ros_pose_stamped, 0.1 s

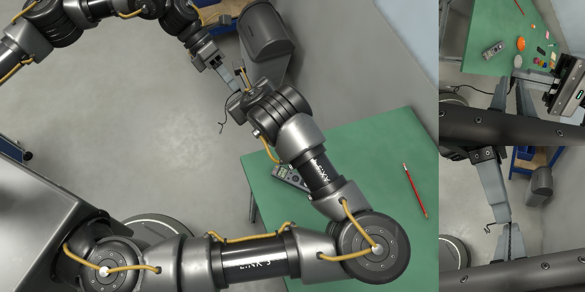R 537 -248 291, 51 45 -73, 84 -46 30, 1. L 543 -216 303, -19 -76 -61, -51 -46 73, 15. Camera 127 -450 965, 35 25 -90, 47 -88 -7
right_pose: {position: {x: 0.5368, y: -0.2480, z: 0.2913}, orientation: {x: -0.773, y: -0.518, z: -0.364, w: 0.050}}
right_gripper: {position: 0.0010}
left_pose: {position: {x: 0.5433, y: -0.2162, z: 0.3032}, orientation: {x: 0.853, y: -0.284, z: 0.031, w: 0.438}}
left_gripper: {position: 0.0150}

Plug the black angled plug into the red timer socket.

right_pose: {position: {x: 0.5368, y: -0.2477, z: 0.2912}, orientation: {x: -0.772, y: -0.518, z: -0.364, w: 0.050}}
right_gripper: {position: 0.0003}
left_pose: {position: {x: 0.5413, y: -0.2206, z: 0.3000}, orientation: {x: 0.852, y: -0.284, z: 0.032, w: 0.438}}
